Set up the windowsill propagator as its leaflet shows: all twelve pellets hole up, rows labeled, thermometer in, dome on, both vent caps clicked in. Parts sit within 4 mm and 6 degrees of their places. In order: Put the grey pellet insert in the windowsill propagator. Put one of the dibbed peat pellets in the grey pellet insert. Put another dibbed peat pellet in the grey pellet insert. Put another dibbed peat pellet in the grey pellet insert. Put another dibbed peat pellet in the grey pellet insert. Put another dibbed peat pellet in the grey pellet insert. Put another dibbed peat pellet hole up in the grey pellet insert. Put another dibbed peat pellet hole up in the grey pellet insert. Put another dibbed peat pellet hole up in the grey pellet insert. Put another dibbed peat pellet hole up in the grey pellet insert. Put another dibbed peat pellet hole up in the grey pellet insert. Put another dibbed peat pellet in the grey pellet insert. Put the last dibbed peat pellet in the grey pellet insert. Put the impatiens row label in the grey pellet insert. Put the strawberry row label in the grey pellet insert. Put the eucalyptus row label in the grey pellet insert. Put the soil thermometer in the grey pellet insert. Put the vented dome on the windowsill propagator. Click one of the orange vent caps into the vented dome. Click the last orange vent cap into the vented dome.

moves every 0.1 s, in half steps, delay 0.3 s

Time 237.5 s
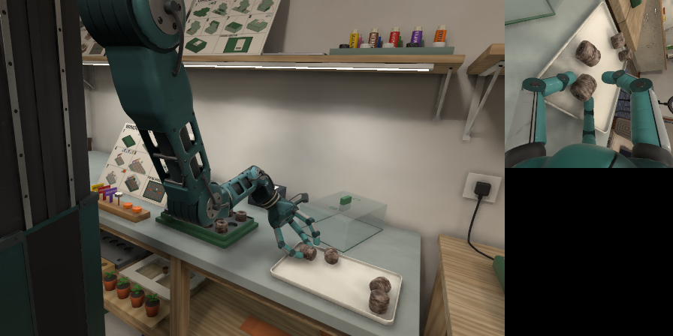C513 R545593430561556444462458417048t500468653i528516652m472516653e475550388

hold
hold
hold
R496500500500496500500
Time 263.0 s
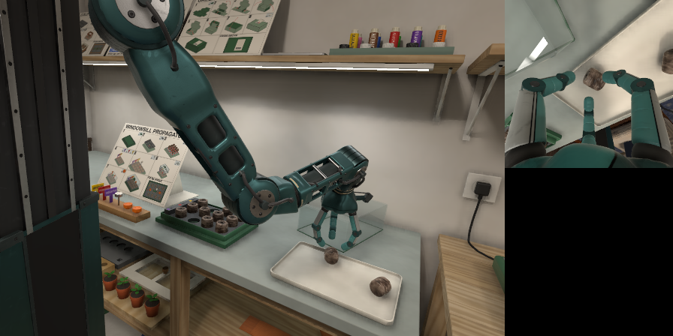C513 R562588430500600500479500402050t500467653i529517652m471517653e502542380

R500510500
hold
Rt500504500i498499500m503499500
Rt500506500i496498500m504497500
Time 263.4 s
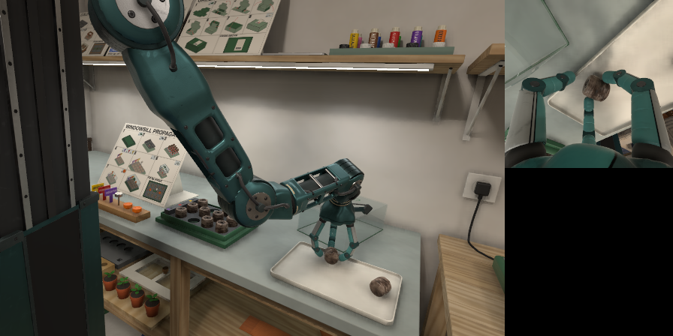C513 R561595430500600500474500403050t500467653i529517652m471517653e500543380

Rt500506500
Rt500504500i496498500m504497500
Rt500502499i499500500m501499500
R499500498t500504499i496498499m504497499
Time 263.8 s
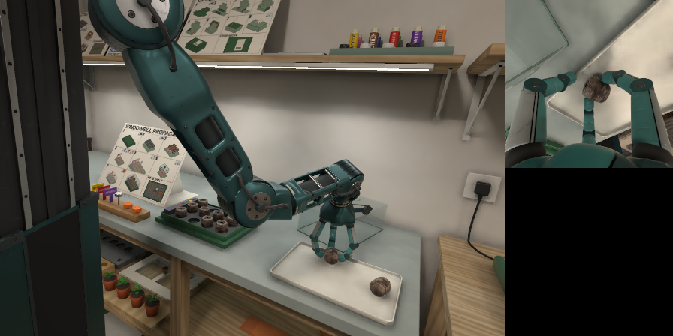C513 R562595430500600500474500403045t500470653i527516652m473515653e500543380

Rt500504499
Rt500504499m504498498
Ri496498498m504498498
Rt500498500i498499500m501499500
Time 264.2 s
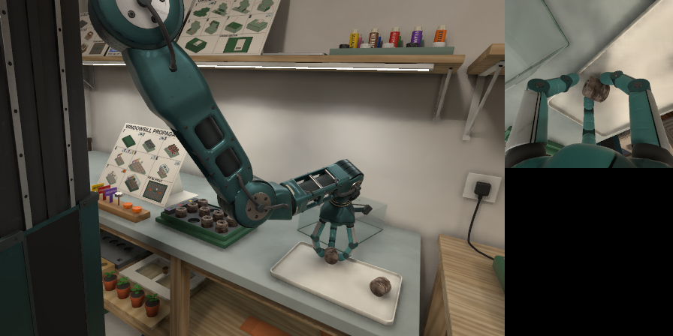C513 R562595430500600500474500403039t500473652i525514652m476514653e500543379

Rt500497501i497498501
R500498500502500499500
R499494498508500498500t500499500
R499490498516500495500i496498499
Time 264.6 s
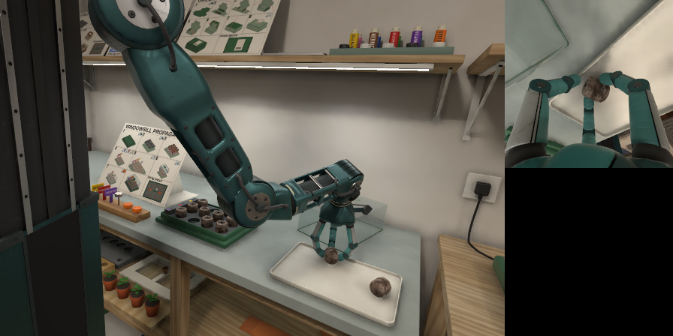C513 R561595430500600500474500403036t500476652i524514652m477513652e500543379

R500488496524500493500m503498500
R500488496530500492500
R498492497534500492500i496498498m504498499
R499496498536500491500
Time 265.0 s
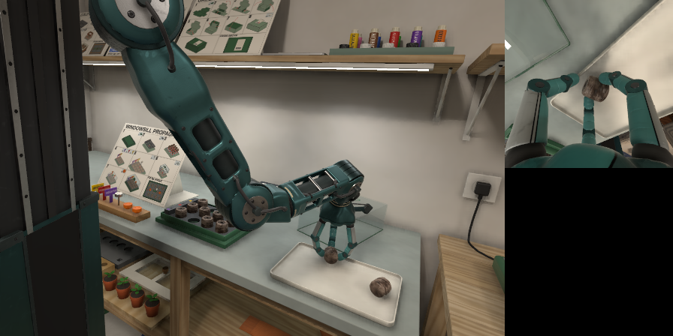C513 R561594430502600505474506404038t500474652i524514654m476514653e499545377

R499500498536500491500m504497498
R499500498536500491500
R499500498536500491500m505497498
R500500496535500489500i496497498
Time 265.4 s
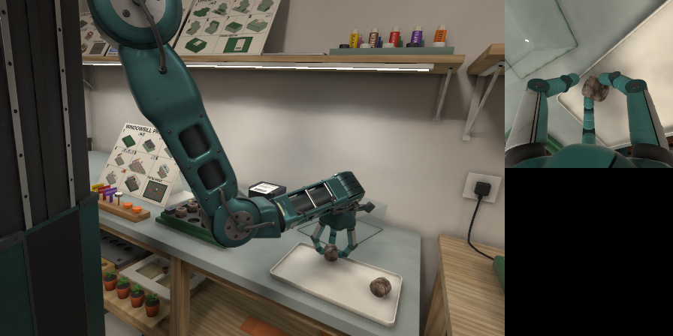C513 R561592430508596528475529408037t500474652i523513653m476514654e493549370

R500500496535500489500m505497498
R498502497536500491500i495497498
R499502498536500491500
R499502498536500491500m505497498
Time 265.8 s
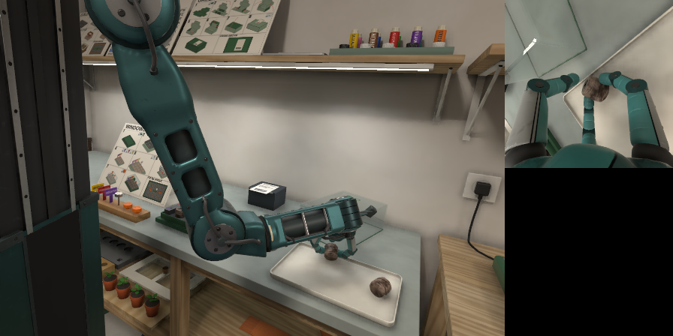C513 R562592430514585551478553418037t500474652i523513653m477514653e487553365

R499502498536500491500
R499502498536500491500i494497498m506497498
R501502497532500491500
R500504496524500493500
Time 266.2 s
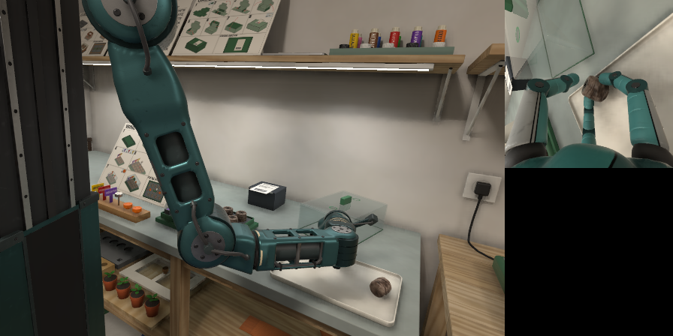C513 R561592430520568571482574435037t500474652i523513653m477513653e484554362

R497508488513500495500m506497497
R496510481t500497501i497498498m503498498
R496510486i498499498m502499498
Rt500497500m501499498
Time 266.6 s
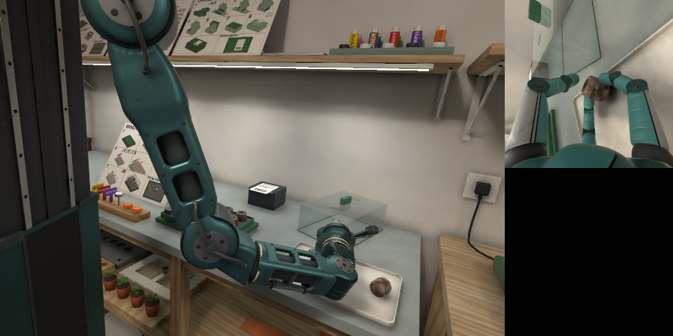C513 R561592430523549584487587453037t500474652i523513653m477513653e486553361

Ri498499498m501500498
R500500500i499499499m500500499
hold
Ri499500500m500500501
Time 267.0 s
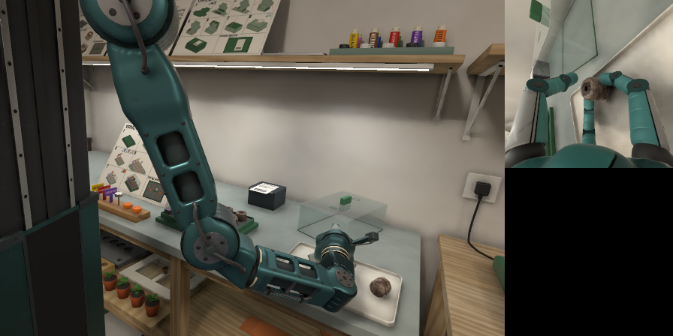C513 R561593427524547585488588455039t500471653i524514652m477513651e487553360

Ri499500500m500500501
Ri501500500m500500501
hold
Rt500497500i503502500m497502500
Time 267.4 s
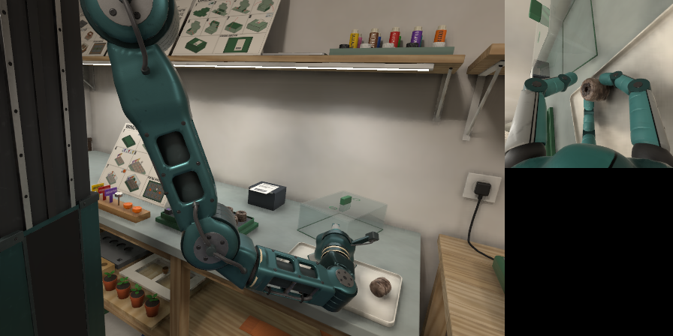C513 R561593427524547585488588455040t500470652i524514651m476514651e486553360

R499498503493500504500
R499496503484500505500i503502501m497502500
R500496504473500506500
R500496504468500509500
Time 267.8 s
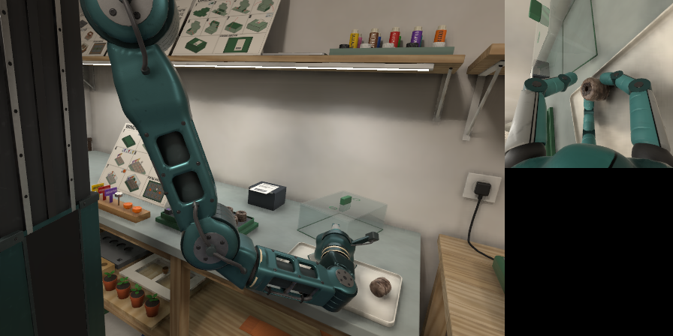C513 R561593427524547585488588455042t500470652i525515651m475514652e486553360

R503492505465500511500
R503492505462500510500
R503494505462500510500
R502496503462500510500
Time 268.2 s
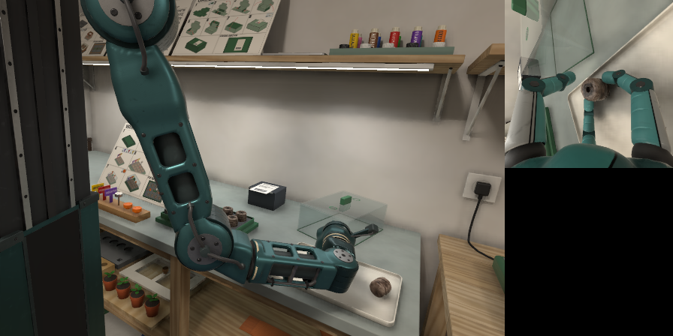C513 R561593428521561576484579441048t500467652i528516652m472516652e484554360

R501496502462500510500
R501496502462502510500
R501496502462502510500
R499496503462500510500
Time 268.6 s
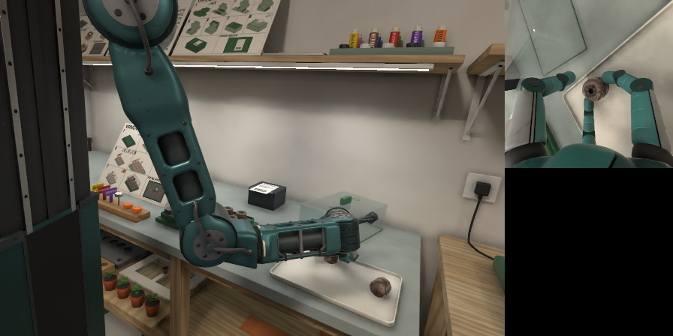C513 R561593428515581557479559422048t500467652i528516652m472516652e485553363

R501498502462500510500
R500498500462500510500
R499500498464500509500
R499500498468500509500
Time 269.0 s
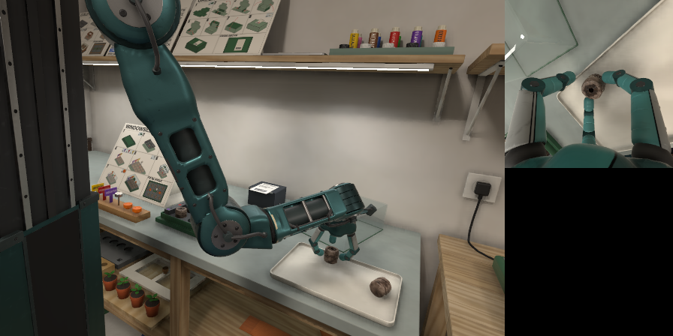C513 R561592428509594533475534410048t500467652i528516652m472516652e490551368

R500500500474500508500
R500498500481500504500
R500498500
hold
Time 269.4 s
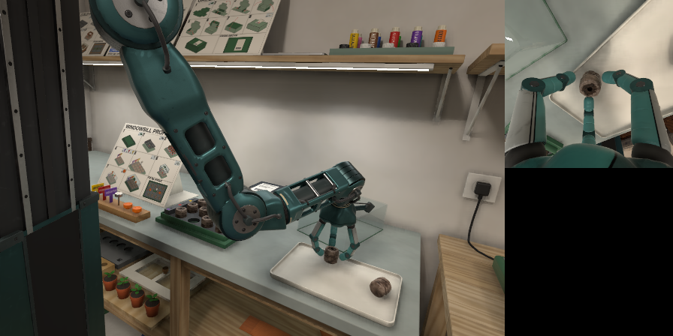C513 R561592427503600509473509404049t500467652i528516652m472516652e497547375

hold
hold
hold
R500500500498500501500
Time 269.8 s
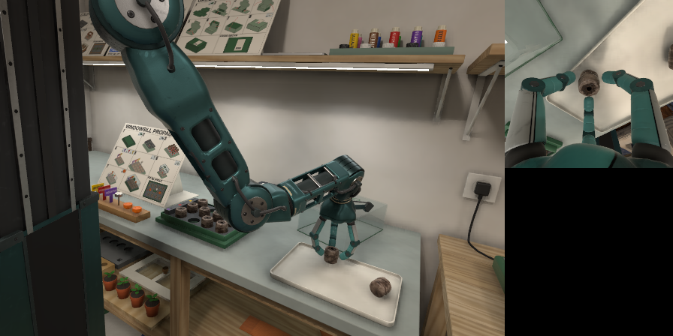C513 R561592427501600500473500404049t500467652i528516652m472516652e499545378

Rt500502500i498499500m501499500
Rt500508500i493496500m506496500
Rt500503500i498499500m501499500
Rt500504499i494497498m505497499
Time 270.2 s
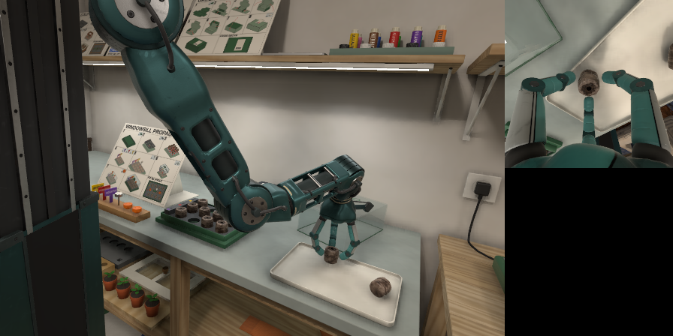C513 R561592427501600500473500404048t500467652i528516652m472516652e499545378

Rt500502500i498499500m501500500
Rt500504500i496498500m503498500
Rm502499501
Rt500504501i497498501m503498501
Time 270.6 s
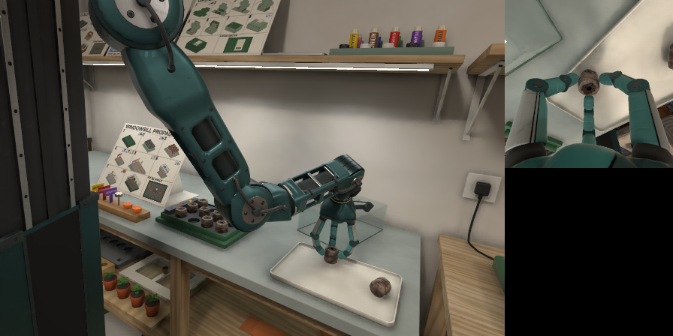C513 R561592427500600500473500404038t500473652i523513652m476514652e499545378

Rt500503500m503498500
Rt500502499i497498499m502499499
Rt500505497i493496496m506497497
R500502500i492496496
Rt500507498i491495496m508496497
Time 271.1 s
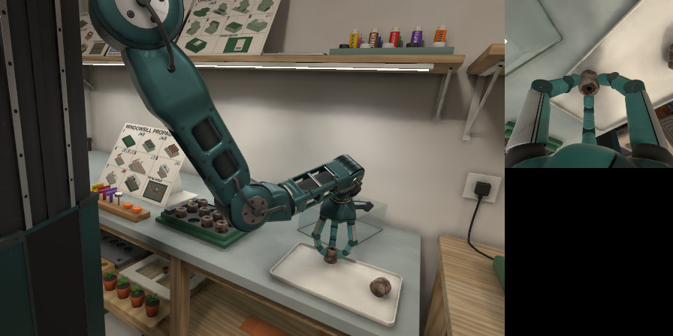C513 R561592427501600500473500404032t500476653i521512653m479512653e499545378

hold
hold
hold
R488482507500494500500
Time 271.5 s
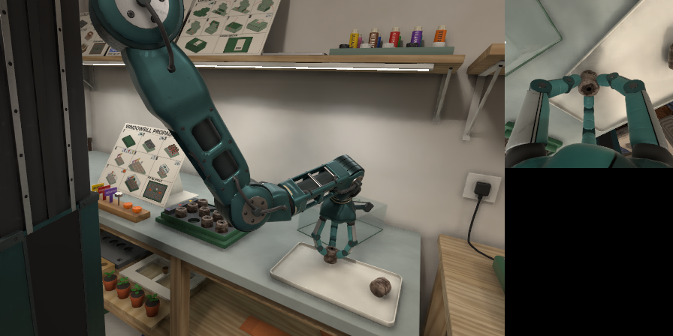C513 R561592427500600500473500404030t500477652i520511652m480512652e499545378

R475466517500486500500
R453464531500474500500
R433470543501464502500
R416472555501460502500
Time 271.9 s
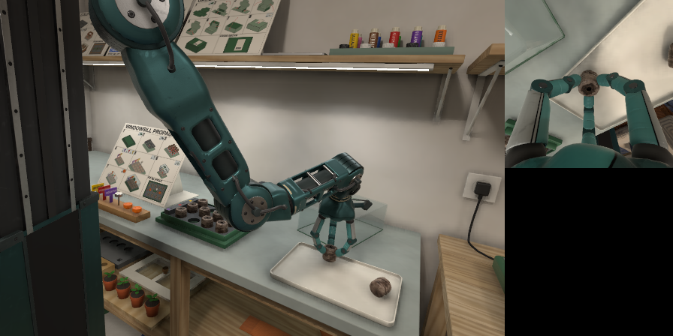C513 R560591427500600500475500403030t500477652i520511652m480512652e499545378

R410470561500460500500t500507497
R410474561500460500500t500508497i490494496m509495497
R414476559499460503500t500507497i491495496m508496497
R415476556499460503500t500508497i490494496m509495497
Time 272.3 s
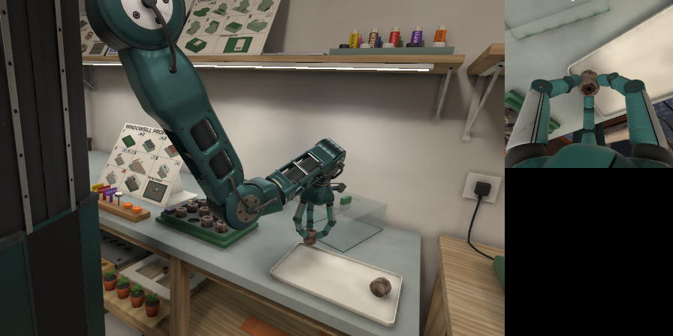C513 R545583438501600500501500400030t500477652i520511652m480512652e495545381

R417476557501460502500t500507497i491495496m508496497
R416478555501460502500t500506498i492495497m506496498
R417478557500460500500t500507497m507496497
R417478557500460500500t500506498
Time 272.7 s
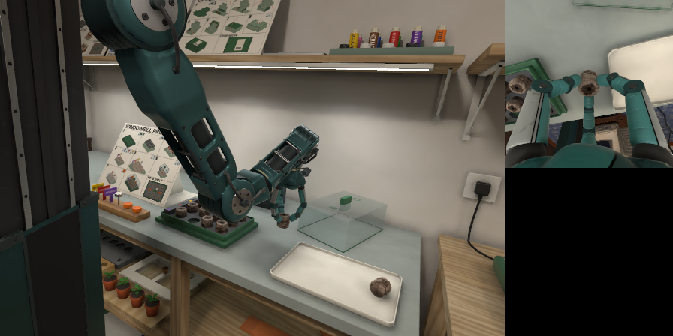C513 R527578450500600500529500404029t500477652i520511652m480512652e490545387

R416480555501460502500
R418484554499460503500
R422492552498460501500
R430498547501460502500
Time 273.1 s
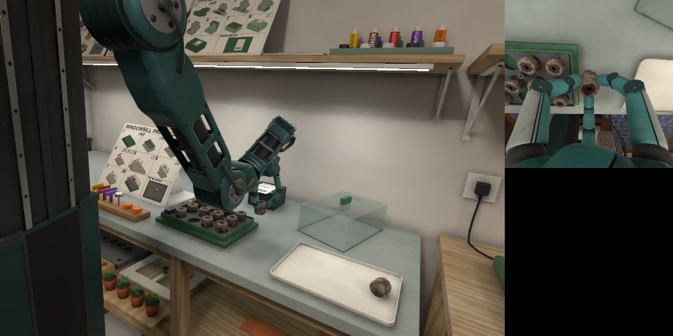C513 R510574461501600500555500417030t500477652i520511652m480512652e486543395

R440504539501460502500
R452504532501460502500
R460504527501460502500
R465504523500460500500
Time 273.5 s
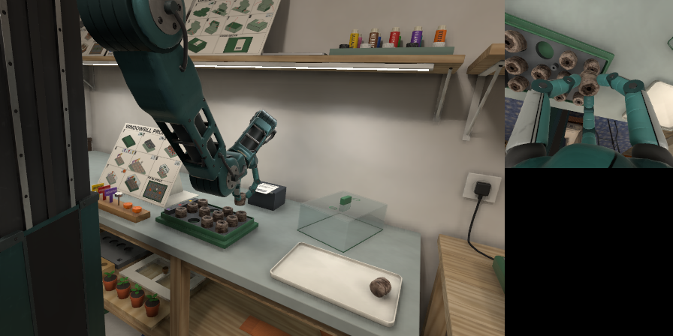C513 R494573472500600500577500436030t500477652i520511652m480512652e482539404

R466504522500460500500
R466504522500460500500
R468508521501460502500
R470512520501460502500t500507497m506497497
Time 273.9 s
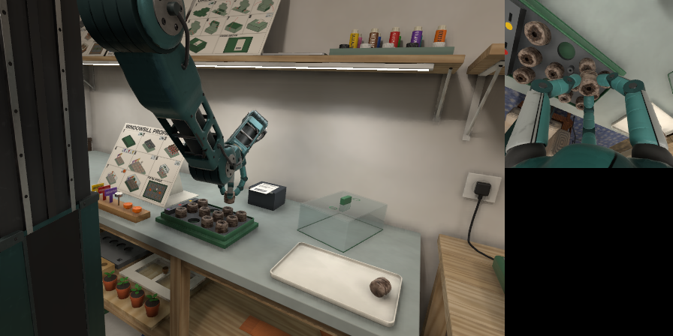C513 R485574477500600500592500461030t500477652i520511652m480512652e480535410

R473516520500460500500
R473520520500460500500
R475524517500462500500
R479532512500472500500t500508497i490494495m508496497
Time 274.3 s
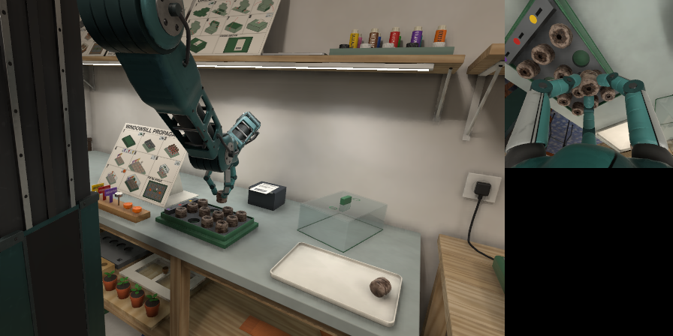C513 R479576482500600500599500489030t500477652i520511652m480512652e478529416

R488536507500482500500m509495497
R495524503t500509496i488493494m510495496
Ri489493495
hold
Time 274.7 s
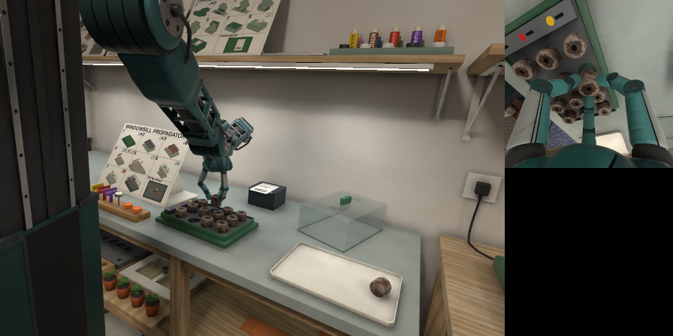C513 R474582485500600499599500513029t500478652i520511652m479512652e476522423

hold
hold
R497508499
R496518500502498499500
R497524499
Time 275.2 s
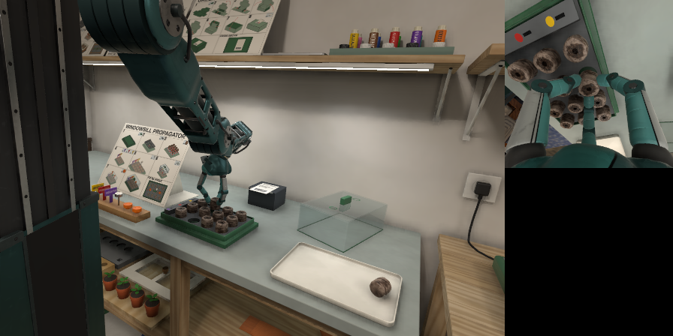C513 R474584485500600500599500515029t500478652i519511652m480512652e476521424

R500522500t500507497i491495496m507496497
R500514500t500502499i497498499m502499499
Rt500499500i501500500m499500500
Rt500499500i501501500m499501500
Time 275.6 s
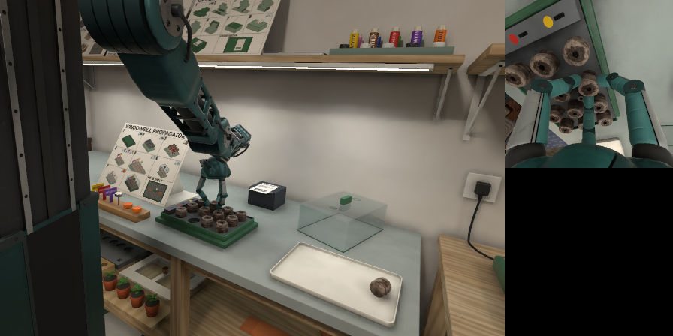C513 R473588485500600500599500516029t500478652i519511652m480512652e476521424

Rt500498500i502501500m498501500
Rt500498500i502501500m498501500
Rt500497500i503502500m497502500
Rt500497500m498501500
hold
Ri501501500
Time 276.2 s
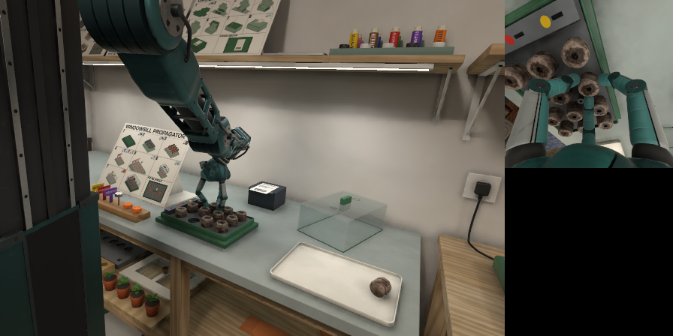C513 R473589485500600500599500516035t500474652i522513652m477513652e476520424

Rt500499500
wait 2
R503476498500506500500t500495500i504502500m496503500
R510456494500512500500
R520460486500522500500
R526476478500532500500i502501500
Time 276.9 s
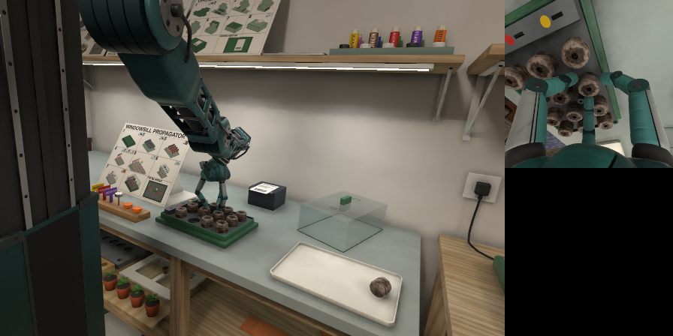C513 R473589485500600500599500516040t500471652i525514652m476514652e476520424

R529484474498538501500
R531486473500538500500
R531488473499538498500
R532490472499540498500
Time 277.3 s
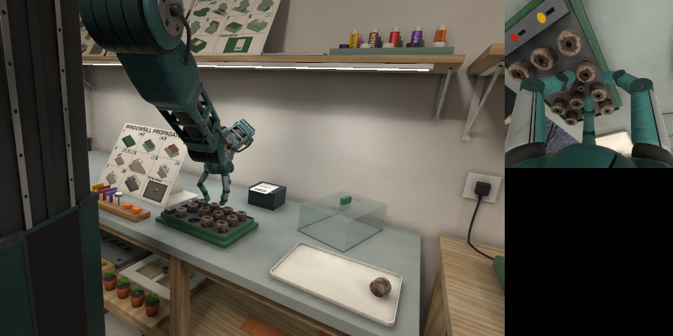C513 R477582483500600501600500501050t500467652i528516652m471516652e477527419

R535492473499540498500
R535494473500538500500
R536496470500538500500
R536498470499540498500
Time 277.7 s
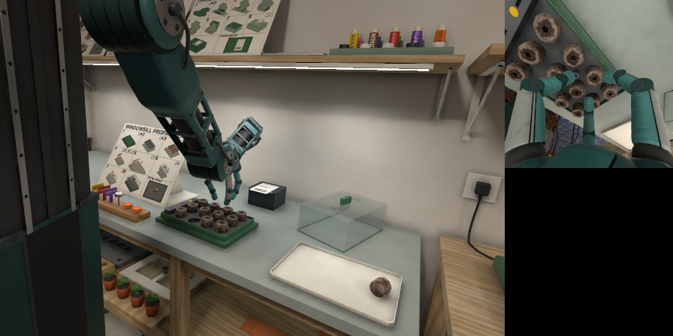C513 R483579477501600500596499473050t500467652i529517652m471517652e479534411

R539500468499540498500
R543500466499538498500
R549502460499538498500
R555502455499538498500
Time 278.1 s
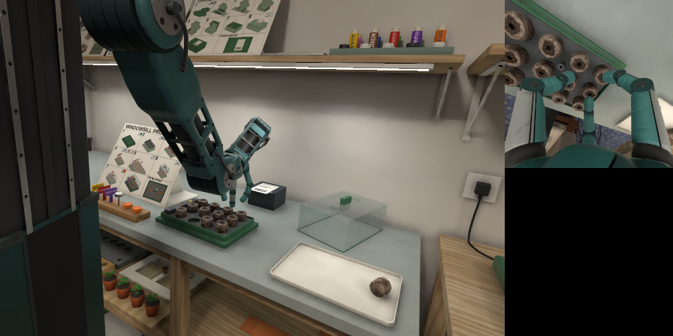C513 R491578471501600499585499447050t500467652i529517652m471517652e480539404

R562504451497540499500
R569504447497540499500
R571506443497538499500
R574508441498538497500
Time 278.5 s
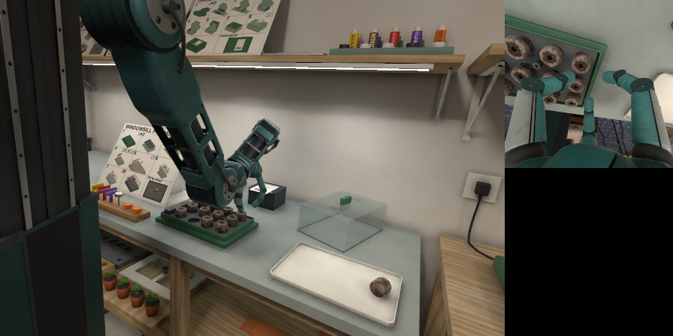C513 R501578463501600499567498426050t500467652i529517652m471517652e482544397

R573508439496540498500
R574506441497540499500
R573508442497538499500
R573508442499538498500
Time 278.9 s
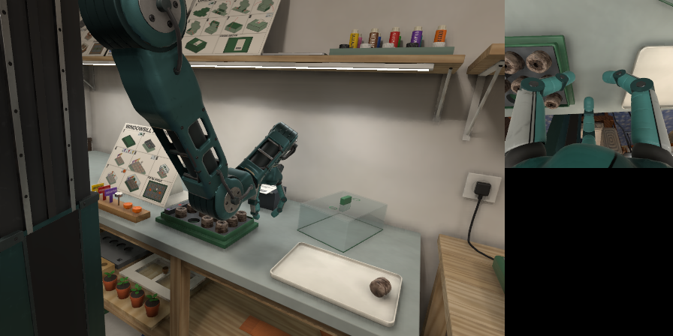C513 R515579452501600497543496410050t500467652i529517652m471517652e485546389

R574508441496538498500
R573508439497538499500
R574508441497540499500
R574508441497540499500
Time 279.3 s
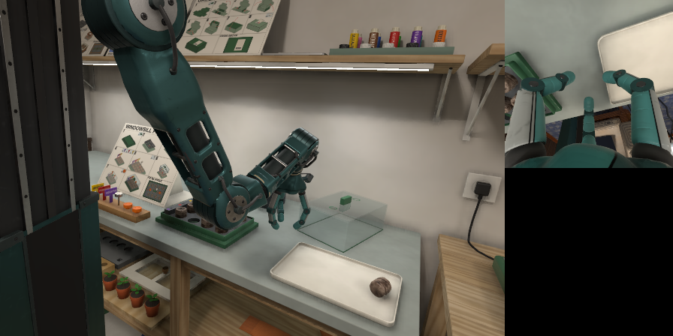C513 R531581439500600495516495401050t500467652i529517652m471517652e489548383

R576506440497538499500
R575506438497538499500
R573508439497538499500
R573508442497538499500
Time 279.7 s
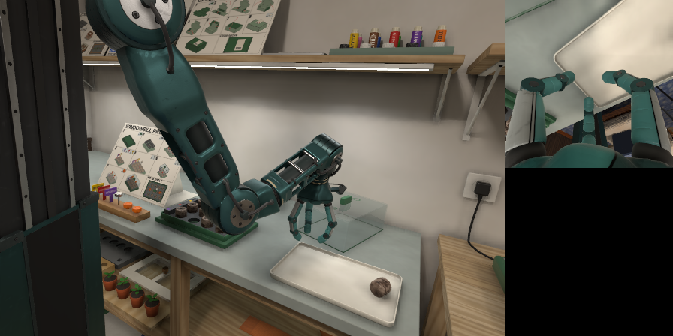C513 R546583427498600493488493401050t500467652i529517652m471517652e494547378

R568506445497540499500
R565506449497540499500
R560506452497538499500
R557506455497538499500
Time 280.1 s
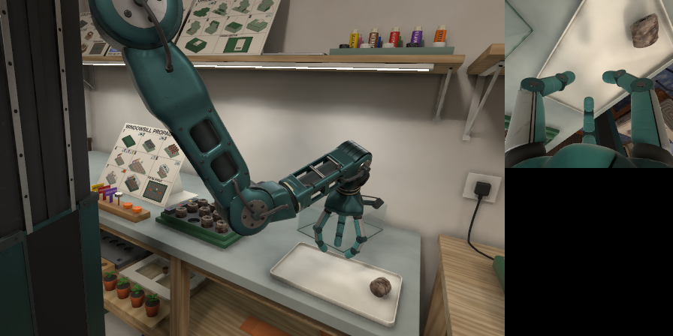C513 R561584414496600493462492408050t500467652i529517652m471517652e500545375

R552508458499538498500
R548508463499538498500
R538508469500530500500
R529506479500522500500
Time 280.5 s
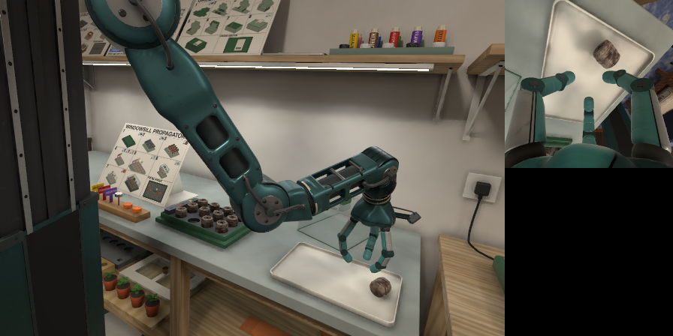C513 R574586404493599492437490423050t500467652i529517652m471517652e507541373

R515504487499512498500
R504500495499504498500
hold
hold
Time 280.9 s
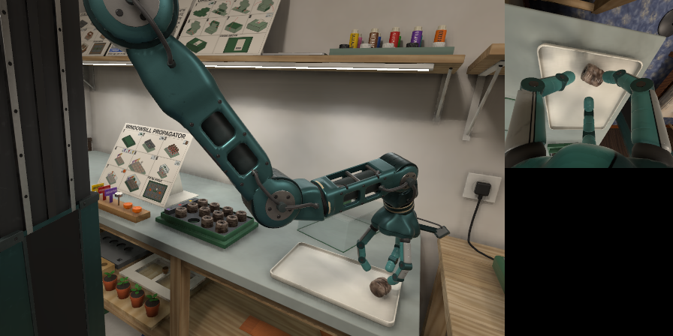C513 R582587398491599494422489439050t500467652i529517652m471517652e511538371

hold
hold
R502518503500502500500
R502534503500504500500
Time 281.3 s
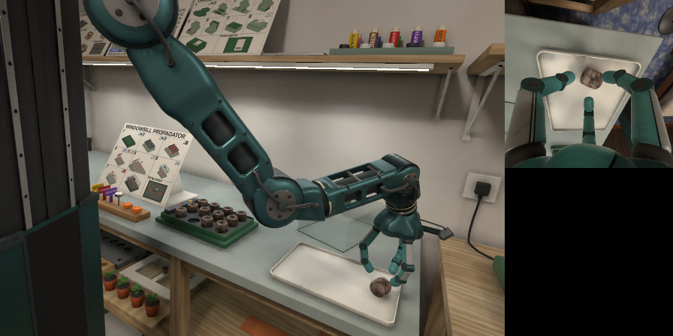C513 R583587397492599494421490440050t500467652i529517652m471517652e511538371

R500540504
R499534503
R500522500
hold
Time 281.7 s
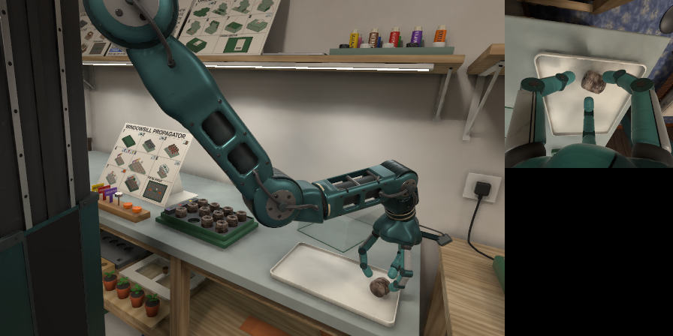C513 R583592397491599494420490441050t500467652i529517652m471517652e511538371

hold
Rt500502500i498499500m502499500
Rt500504500i496497500m504498500
Rt500504500
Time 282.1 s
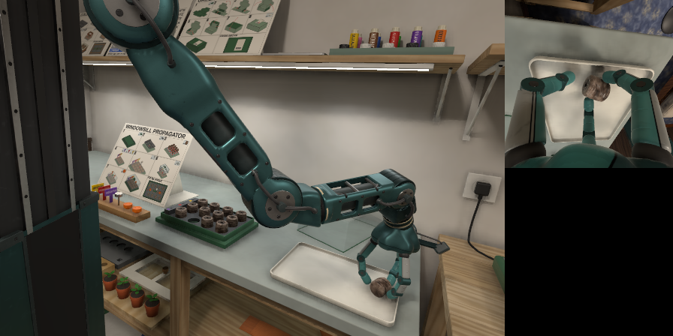C513 R583596398492599494420490441050t500467652i529517652m471517652e511539371

Rt500504500i496497500m504498500
Rt500502500i499499500m501499500
Rt500503499i495497498m504498498
hold
